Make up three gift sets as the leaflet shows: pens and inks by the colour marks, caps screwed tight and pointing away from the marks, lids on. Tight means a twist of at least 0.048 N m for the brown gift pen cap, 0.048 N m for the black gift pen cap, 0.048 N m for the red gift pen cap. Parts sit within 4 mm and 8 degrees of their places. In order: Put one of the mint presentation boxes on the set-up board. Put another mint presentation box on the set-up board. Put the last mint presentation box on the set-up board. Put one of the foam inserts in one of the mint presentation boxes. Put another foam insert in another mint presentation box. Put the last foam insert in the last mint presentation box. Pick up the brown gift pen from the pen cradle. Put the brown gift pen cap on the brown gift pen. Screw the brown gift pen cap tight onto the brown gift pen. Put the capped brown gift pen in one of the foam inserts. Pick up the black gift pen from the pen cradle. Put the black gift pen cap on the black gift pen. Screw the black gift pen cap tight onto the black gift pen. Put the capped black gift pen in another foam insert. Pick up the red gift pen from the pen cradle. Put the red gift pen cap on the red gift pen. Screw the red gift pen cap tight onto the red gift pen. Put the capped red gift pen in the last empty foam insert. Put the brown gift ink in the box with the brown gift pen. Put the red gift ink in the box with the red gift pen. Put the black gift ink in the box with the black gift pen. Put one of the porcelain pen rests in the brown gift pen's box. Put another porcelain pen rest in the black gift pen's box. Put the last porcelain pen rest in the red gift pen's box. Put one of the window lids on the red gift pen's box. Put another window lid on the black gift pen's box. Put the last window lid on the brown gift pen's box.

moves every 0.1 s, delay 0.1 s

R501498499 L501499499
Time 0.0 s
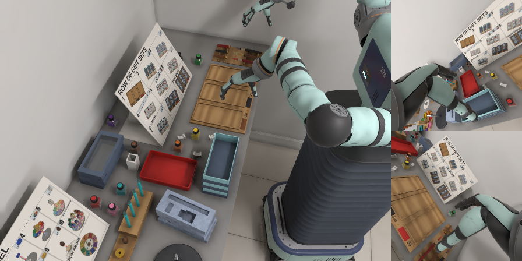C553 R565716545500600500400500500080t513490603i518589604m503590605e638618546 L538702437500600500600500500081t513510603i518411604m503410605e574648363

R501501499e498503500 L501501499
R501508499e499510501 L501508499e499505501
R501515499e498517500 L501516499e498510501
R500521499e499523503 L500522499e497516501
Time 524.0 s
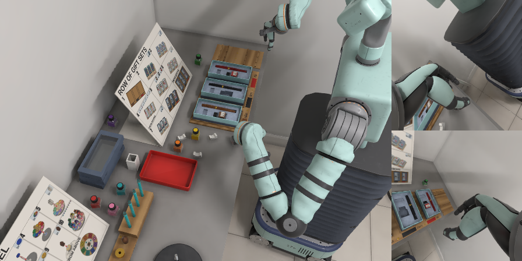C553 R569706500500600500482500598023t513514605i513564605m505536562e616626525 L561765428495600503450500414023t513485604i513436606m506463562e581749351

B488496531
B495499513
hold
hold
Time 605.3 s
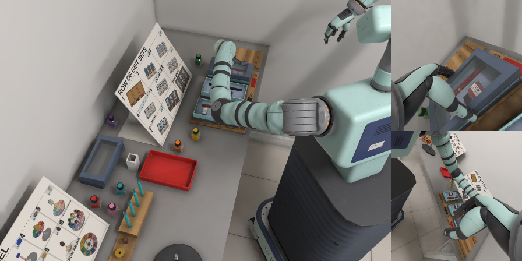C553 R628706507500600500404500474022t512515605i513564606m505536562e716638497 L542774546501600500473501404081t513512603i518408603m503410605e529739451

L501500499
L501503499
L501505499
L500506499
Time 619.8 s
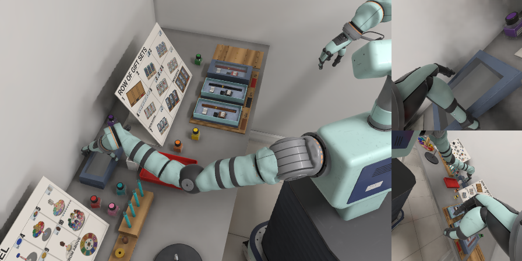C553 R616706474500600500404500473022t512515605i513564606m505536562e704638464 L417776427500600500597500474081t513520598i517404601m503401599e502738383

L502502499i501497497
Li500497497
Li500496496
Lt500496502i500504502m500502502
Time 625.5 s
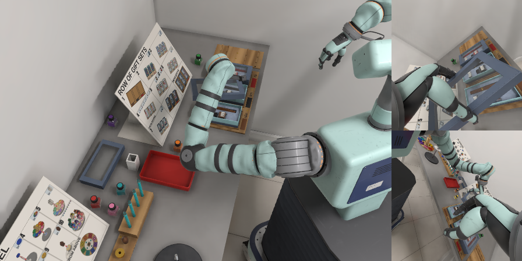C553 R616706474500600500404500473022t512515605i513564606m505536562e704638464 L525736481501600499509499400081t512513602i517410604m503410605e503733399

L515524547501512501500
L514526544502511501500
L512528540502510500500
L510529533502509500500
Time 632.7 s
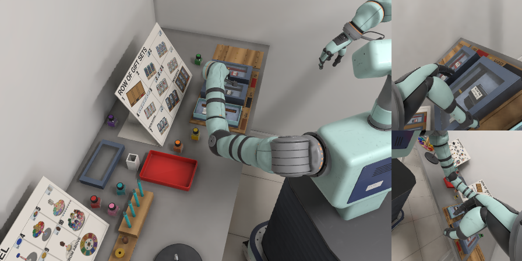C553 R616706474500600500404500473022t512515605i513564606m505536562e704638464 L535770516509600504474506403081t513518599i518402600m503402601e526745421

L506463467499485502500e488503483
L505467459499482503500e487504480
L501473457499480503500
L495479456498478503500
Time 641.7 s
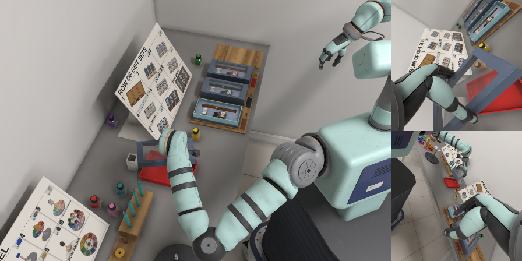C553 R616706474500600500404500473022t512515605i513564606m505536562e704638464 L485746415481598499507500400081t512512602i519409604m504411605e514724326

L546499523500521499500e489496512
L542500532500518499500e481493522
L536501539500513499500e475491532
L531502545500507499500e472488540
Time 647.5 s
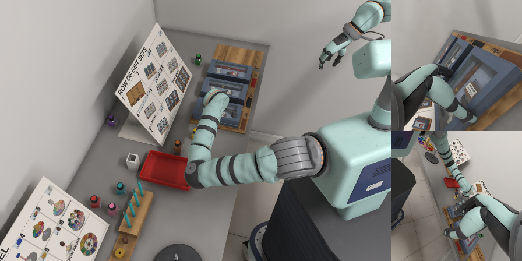C553 R616706474500600500404500473022t512515605i513564606m505536562e704638464 L527777486490599509474506404081t512512602i518410604m504411605e506743389

hold
L500500499t500495501i500508503m500504501
Lt500499500i500503501m500501500
Lt500501500i500501500m500499500
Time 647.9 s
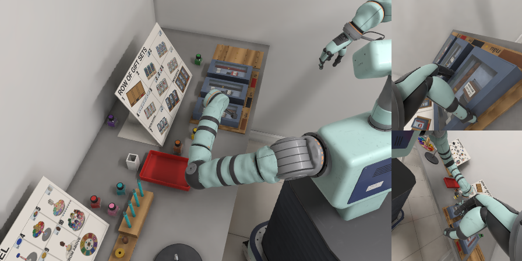C553 R616706474500600500404500473022t512515605i513564606m505536562e704638464 L527778486490599510474507404081t512513602i518408603m503411605e507743389

Lt500502499i500500499
Lt500501499i500499499m500498499
Lt500501499i500496498m500497499
Lt499504498i500495496m500493496
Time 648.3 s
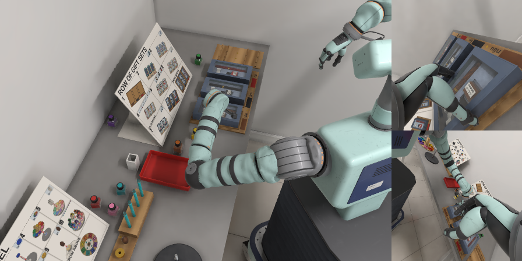C553 R616706474500600500404500473022t512515605i513564606m505536562e704638464 L527778486490599510474507404081t512515600i518407603m503409605e507743389

Lt499504498i500494495
Lt501502499i500494495
Li500497497
Lt501500500i500500499
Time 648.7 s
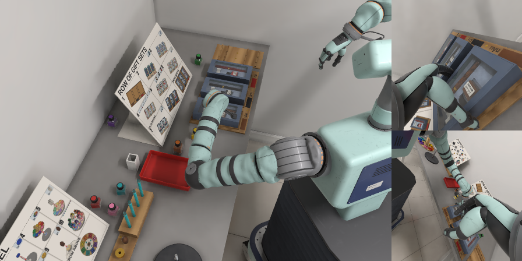C553 R616706474500600500404500473022t512515605i513564606m505536562e704638464 L527778486490599509474506404081t512518599i518401598m503403601e507743389

Li500502501
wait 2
L501496499
L501493499
L501486499
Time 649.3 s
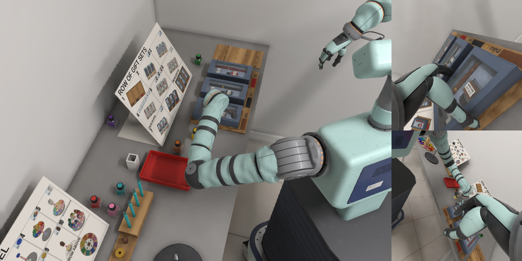C553 R616706474500600500404500473022t512515605i513564606m505536562e704638464 L527777486490599509474506404081t513519599i518403599m503403601e506743389

L502478499
L505469498e495490505
L508462497
L512461496
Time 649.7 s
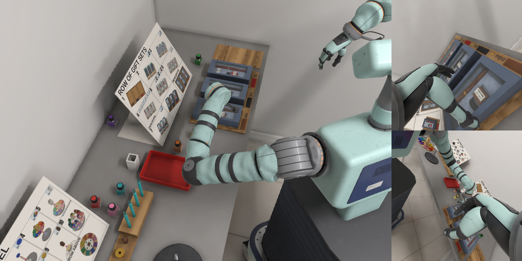C553 R616706474500600500404500473022t512515605i513564606m505536562e704638464 L528767486490599509474506404081t513519599i518403599m503403601e505740390

L515463496
L513471496
L509481497
L505490498
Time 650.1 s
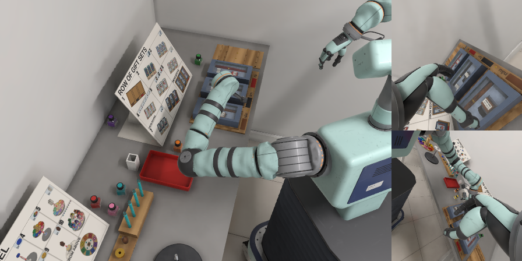C553 R616706474500600500404500473022t512515605i513564606m505536562e704638464 L533753484489599509474506404081t513519599i518403599m503403601e501732394

hold
hold
hold
hold
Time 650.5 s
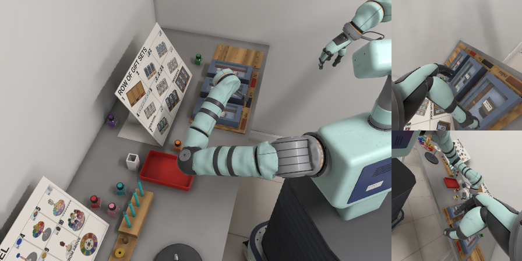C553 R616706474500600500404500473022t512515605i513564606m505536562e704638464 L534752484490599509474506404081t513519599i518403599m503403601e501731395

hold
hold
hold
hold
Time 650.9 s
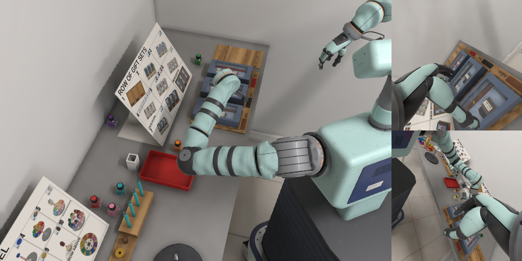C553 R616706474500600500404500473022t512515605i513564606m505536562e704638464 L534752484490599509474506404081t513519599i518403599m503403601e501731395

hold
hold
hold
hold
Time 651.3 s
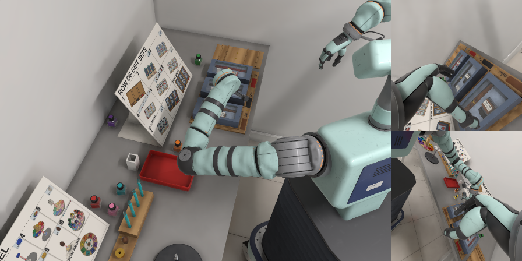C553 R616706474500600500404500473022t512515605i513564606m505536562e704638464 L534752484490599509474506404081t513519599i518403599m503403601e501731395

done
